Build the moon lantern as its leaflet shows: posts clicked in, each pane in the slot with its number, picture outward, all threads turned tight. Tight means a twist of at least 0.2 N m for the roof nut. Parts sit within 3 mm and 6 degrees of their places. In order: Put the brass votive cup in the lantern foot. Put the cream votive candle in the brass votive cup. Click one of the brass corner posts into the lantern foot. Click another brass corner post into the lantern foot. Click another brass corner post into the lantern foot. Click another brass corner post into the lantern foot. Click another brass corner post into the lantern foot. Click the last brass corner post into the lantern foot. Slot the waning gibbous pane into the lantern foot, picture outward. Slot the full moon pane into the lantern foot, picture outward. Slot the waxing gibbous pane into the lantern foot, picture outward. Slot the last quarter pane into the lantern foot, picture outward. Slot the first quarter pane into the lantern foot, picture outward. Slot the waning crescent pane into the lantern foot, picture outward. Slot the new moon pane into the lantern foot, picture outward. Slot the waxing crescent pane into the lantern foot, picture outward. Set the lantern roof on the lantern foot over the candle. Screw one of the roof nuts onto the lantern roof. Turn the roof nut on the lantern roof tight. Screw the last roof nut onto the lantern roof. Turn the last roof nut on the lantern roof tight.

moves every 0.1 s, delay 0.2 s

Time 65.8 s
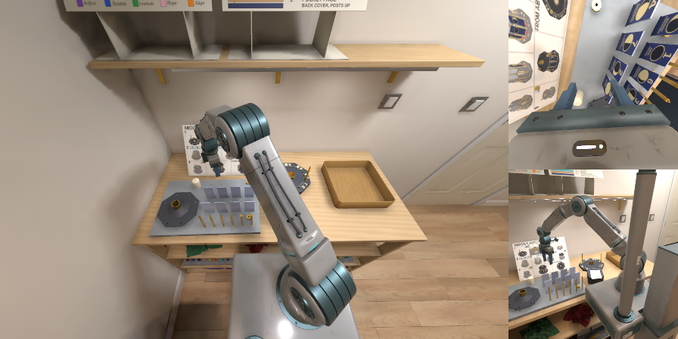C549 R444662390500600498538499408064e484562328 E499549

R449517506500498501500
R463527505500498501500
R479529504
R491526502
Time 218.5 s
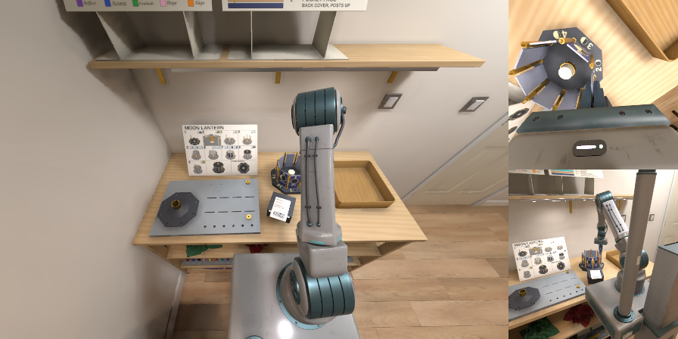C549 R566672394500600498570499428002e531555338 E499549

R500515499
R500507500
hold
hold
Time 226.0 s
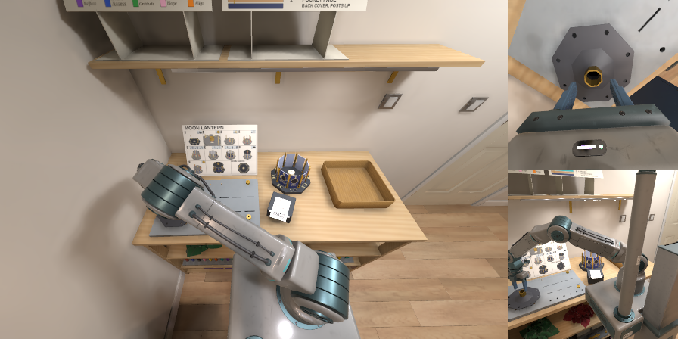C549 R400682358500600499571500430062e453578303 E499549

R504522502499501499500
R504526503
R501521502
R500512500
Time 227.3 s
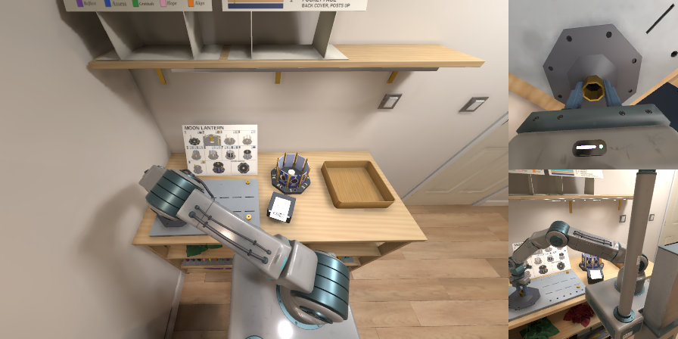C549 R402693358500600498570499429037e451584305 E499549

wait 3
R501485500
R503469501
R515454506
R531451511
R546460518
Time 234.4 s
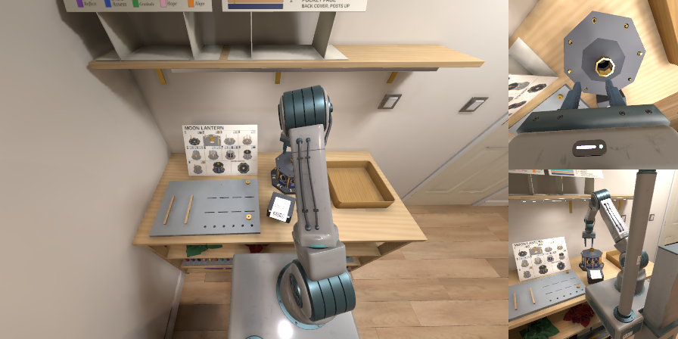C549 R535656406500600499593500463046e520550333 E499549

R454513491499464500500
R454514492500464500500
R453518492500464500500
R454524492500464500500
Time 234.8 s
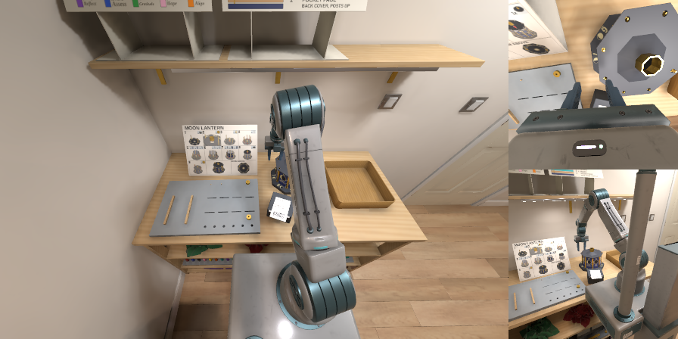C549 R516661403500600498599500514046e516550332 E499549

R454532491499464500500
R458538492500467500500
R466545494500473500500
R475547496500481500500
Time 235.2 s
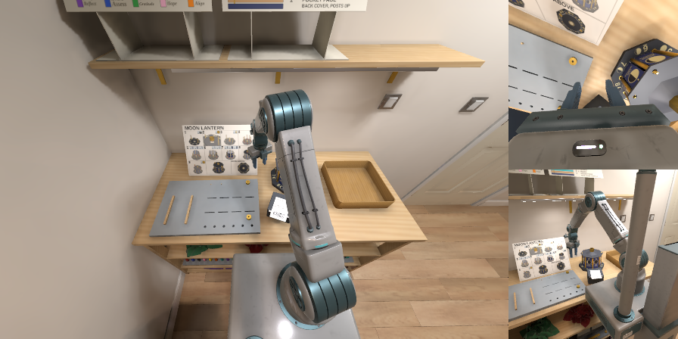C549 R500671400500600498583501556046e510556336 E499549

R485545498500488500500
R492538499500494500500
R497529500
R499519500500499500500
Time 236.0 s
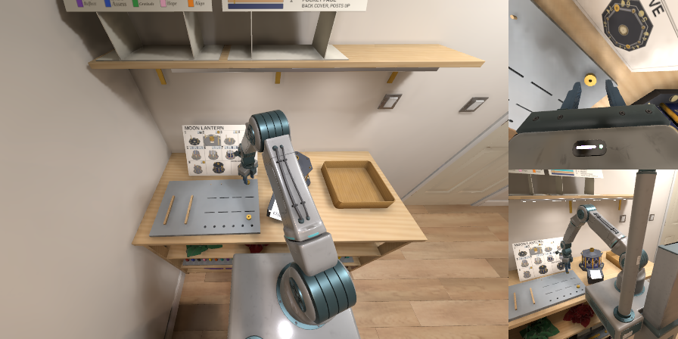C549 R490696398501600498565501576046e505570345 E499549

R494506499502511502500
R494509499501509502500
R497509500500504501500
R500508500500501500500
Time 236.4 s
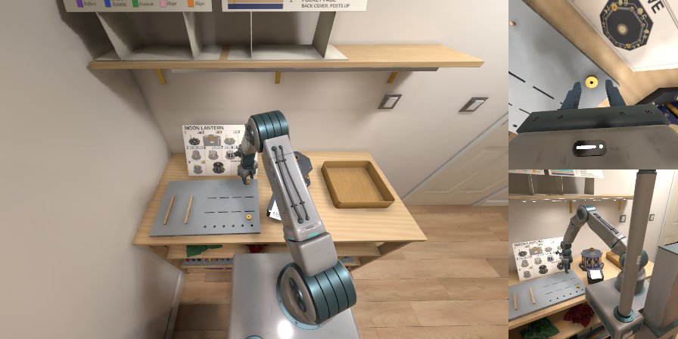C549 R488698398499600500572501569046e504571345 E499549

R500505500
hold
R500501500
R500500500500500500472
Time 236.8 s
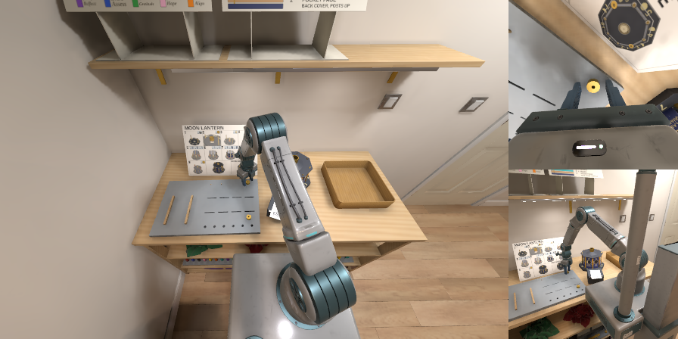C549 R488701398499600499573501568046e504573346 E499549

hold
hold
hold
hold
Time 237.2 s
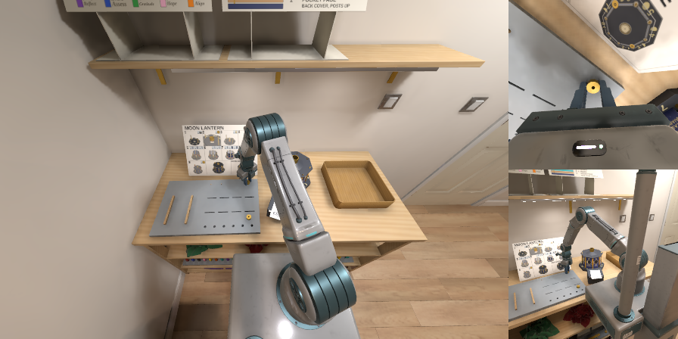C549 R488701398499600499573501568024e504573346 E499549

R501500500500500500490
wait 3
R500486500
R501472500e501481489
R505456502500495500500e507472485
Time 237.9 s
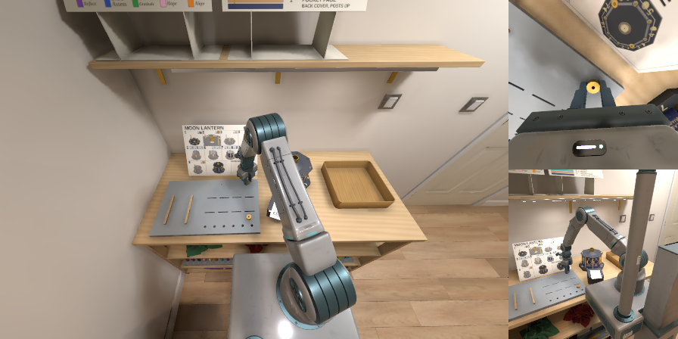C549 R488699398499600499573501568024e504572345 E499549

R512449504500489500500e515469485
R522448510500480500500
R531453513499473500500
R536463516499468500500
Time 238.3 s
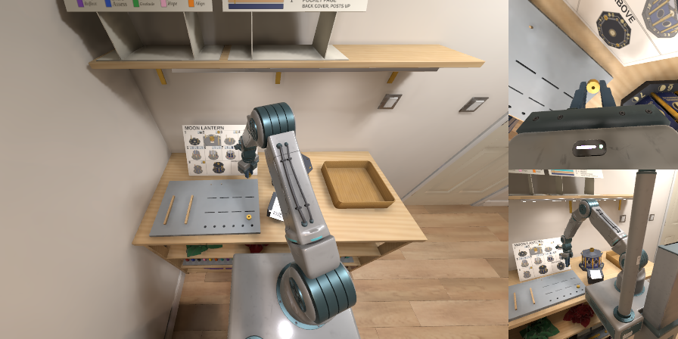C549 R493680400499600500562501579024e510560339 E499549

R538471517500466500500
R538478516500465500500
R537481517500465500500
R537484517499465500500
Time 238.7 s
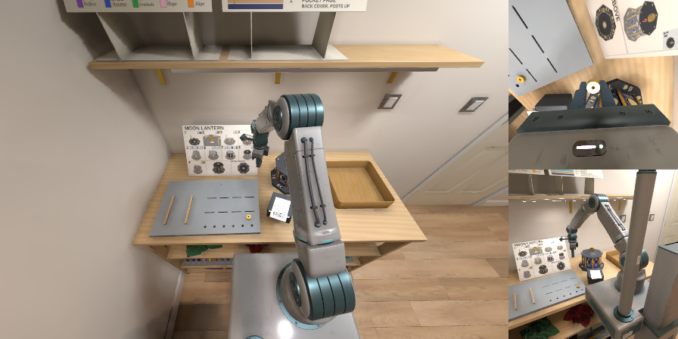C549 R508667407499600499519501598024e524555338 E499549

R537485517500465500500
R538488516500465500500
R536493515500467500500
R527506512500475500500
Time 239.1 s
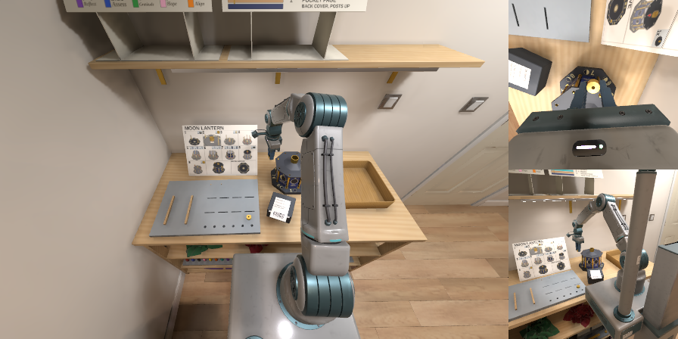C549 R523661413499600499469501595024e536557340 E499549

R517517508500484500500
R507519503500492500500
R502514501
R500508500
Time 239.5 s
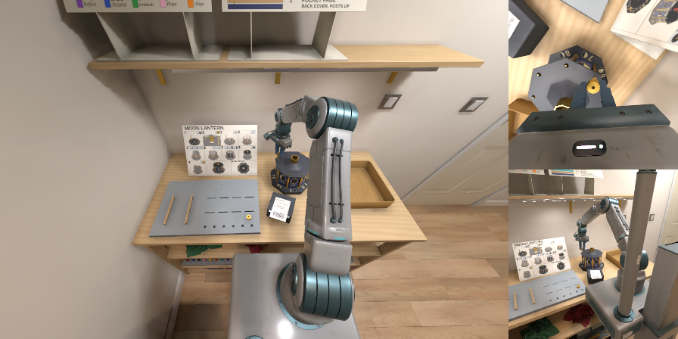C549 R531666417499600498446501584024e543562343 E499549

R500503500
hold
hold
hold
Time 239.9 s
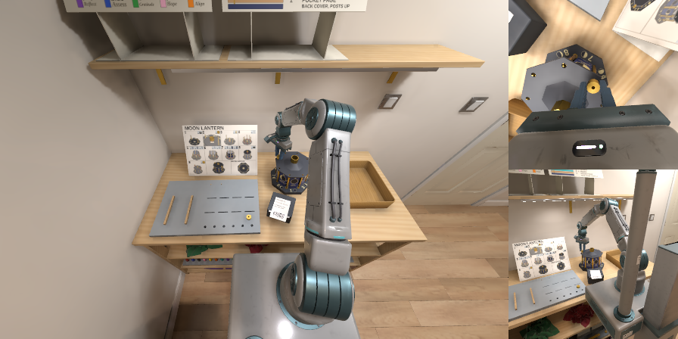C549 R531668417499600499446500584024e543563343 E499549

hold
R499500501
R498500501
R498502501
R499503500
R500504500
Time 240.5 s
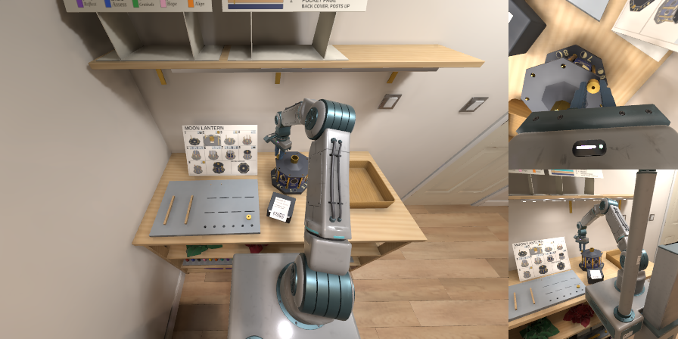C549 R531668417499600499446501584024e543563344 E499549

R500504500
R500505500
R500505500
hold
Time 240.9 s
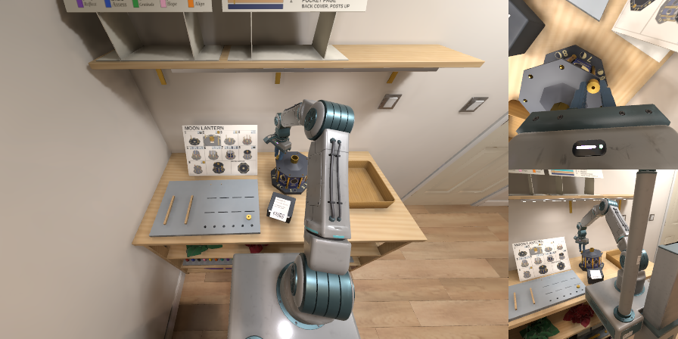C549 R531670417499600499446500584024e542564344 E499549

hold
R500501500500522499500
R499500500500545499500
R499500500500557499500
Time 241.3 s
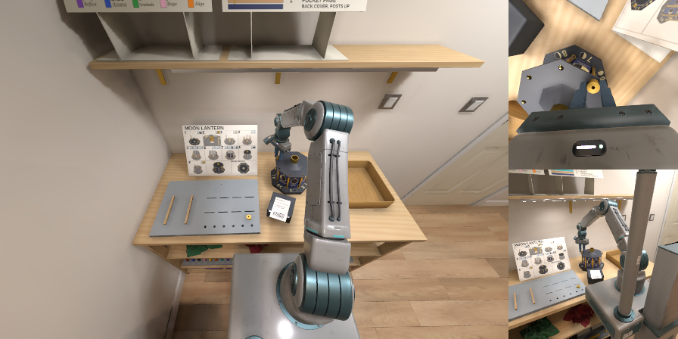C549 R531670417499600499463501593024e541564345 E499549

R499500500500558500500
R499500500500559500500
R499499500500559499500e477499499
R499499500500558499500
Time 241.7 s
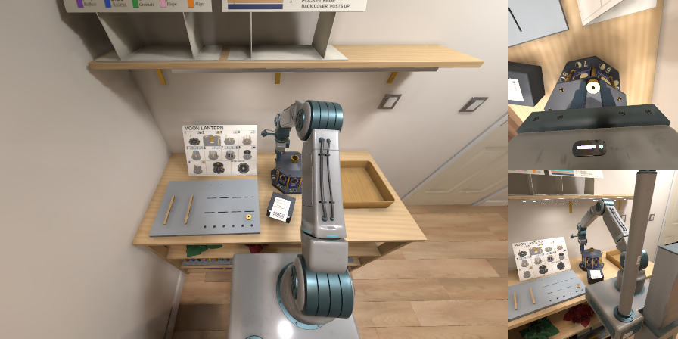C549 R531670417499600499534501594024e534563344 E499549

R499499500500558500500
R499499500500558500500
R498498500500558500500
R498498501500558500500
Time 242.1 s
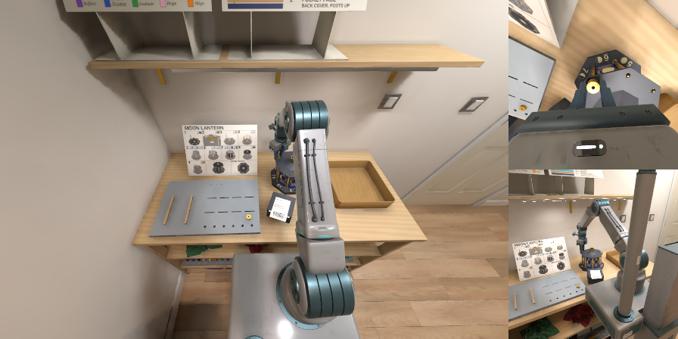C549 R531671417499600499593501538024e526563344 E499549

R498498501500558500500
R498498501500558500500
R497498501500558499500
R497497501500558499500e477506499
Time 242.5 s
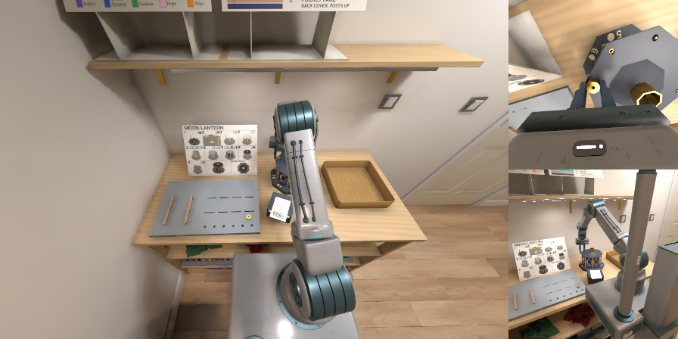C549 R531671417499600498590500457024e519564344 E499549

R497497501500558500500
R496497501500558500500
R496497501500558500500
R496497501500558500500
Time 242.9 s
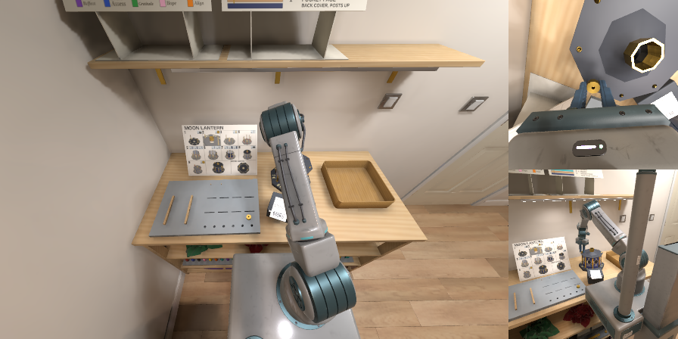C549 R531671417499600498529499404024e511567344 E499549

R496497501500558500500
R495496501500558500500
R495496501501558500500
R495496501501558500500e482510500
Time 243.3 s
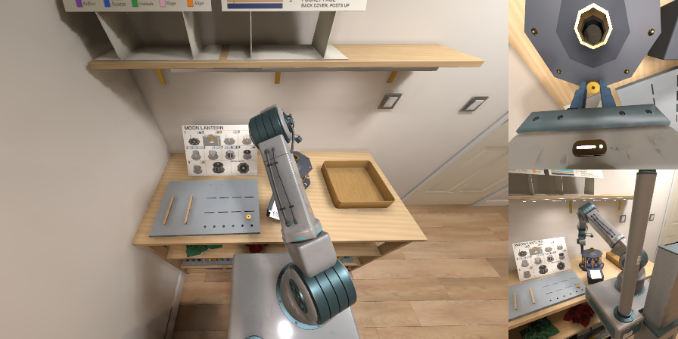C549 R531671417500600498449498414024e504570344 E499549

R495496501501558501500e482511499
R494496502501558501500
R494496502501554500500
R494496502501535500500
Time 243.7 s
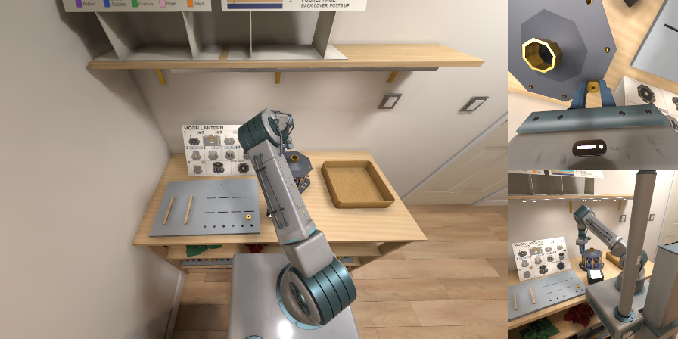C549 R532671416500600498402499480024e498575344 E499549

hold
hold
hold
R499500500500500500500
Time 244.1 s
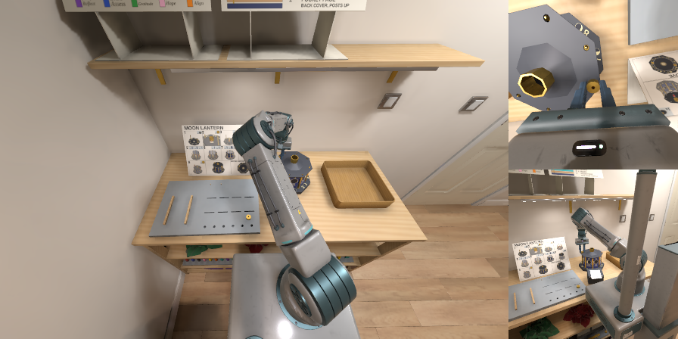C549 R532671417500600498401500511024e495577344 E499549

hold
hold
hold
R500500500500500500500
hold
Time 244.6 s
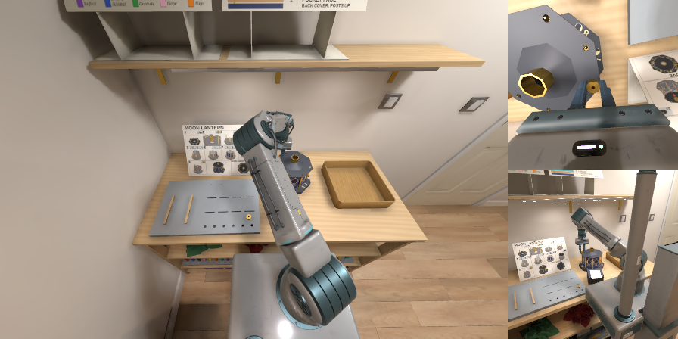C549 R532671417500600498401500512024e496577345 E499549

hold
hold
R500500500500500500500 B500500500
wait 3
R497498501500474501510
R495497501500451501500
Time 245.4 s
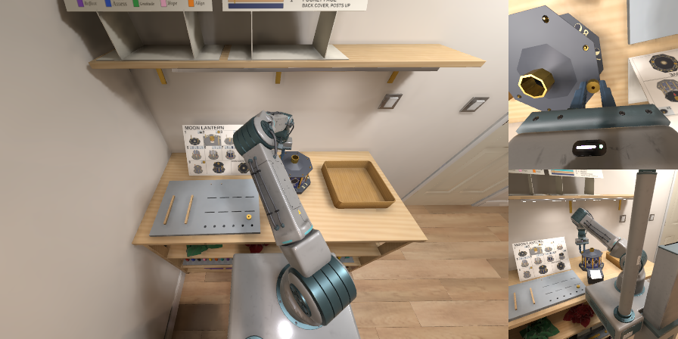C549 R532671417500600498401500513024e496577345 E499549

R495497501500440501500
R499499500500441501500
R501500500500441501500
R502500500500441500500
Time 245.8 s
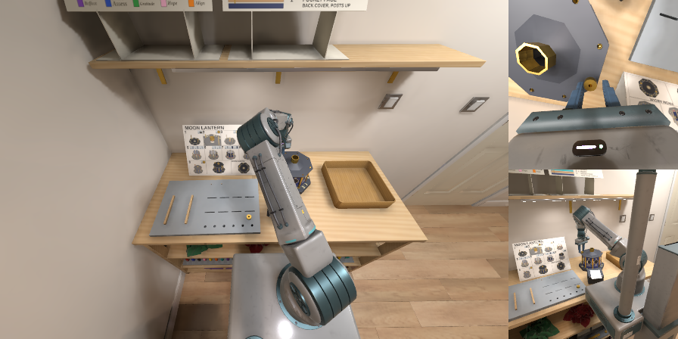C549 R531670417499600498413499451034e501572344 E499549

R501500500501441500500
R501500500500441500500e514492500
R501500499500442500500
R500500500500442501500
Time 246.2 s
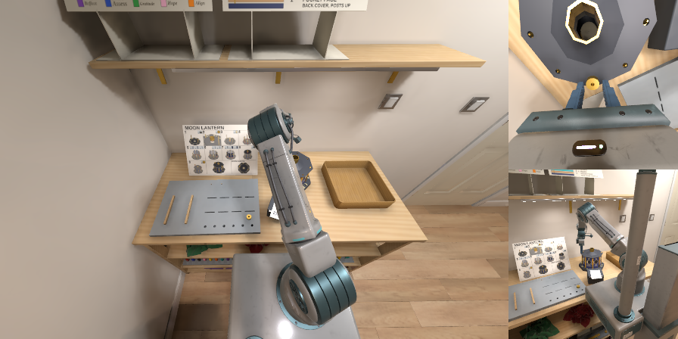C549 R531670417499600499479499402034e508568344 E499549

R501500500500441501500
R502500500500441500500
R501500500500441500500
R500500499500442500500
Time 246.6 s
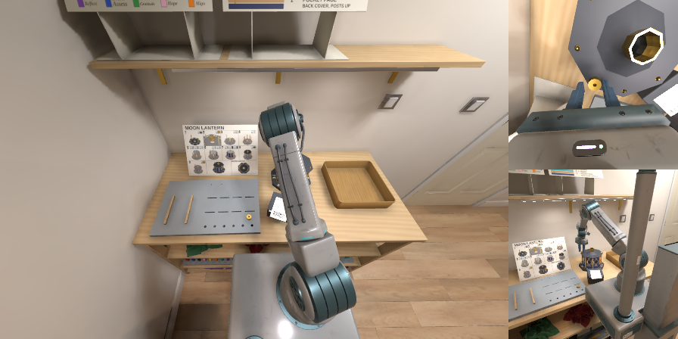C549 R531670417499600499559500419034e515565344 E499549

R501500499500442500500
R501501500500442500500
R500500500500441500500
R500500500500441500500
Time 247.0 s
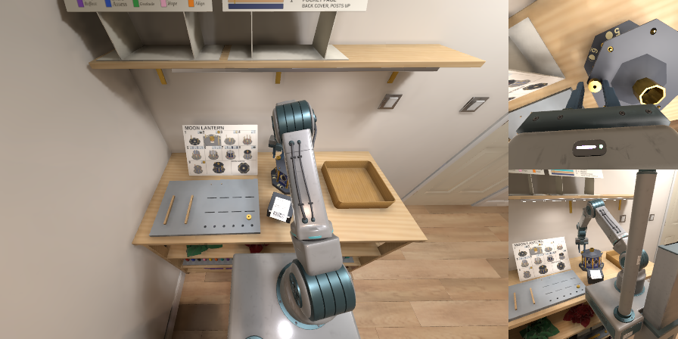C549 R531670417499600499599501489034e523563344 E499549

R501500499499441501500e516500501
R501501499499442501500
R500501500500442500500
R500500500500441500500
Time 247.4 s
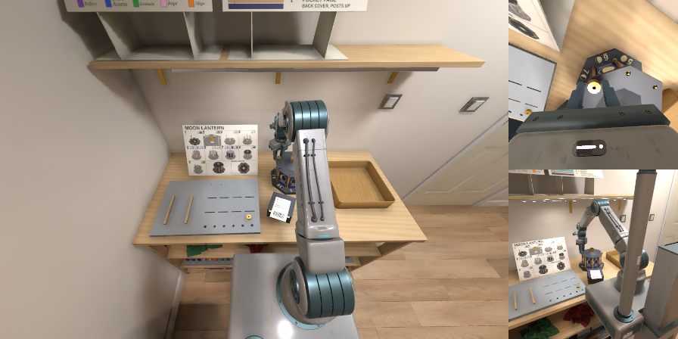C549 R531670417499600498575502567034e530563344 E499549

R501500500500441500500
R501501500500442501500
R501501499500442501500
R500500499500441501500
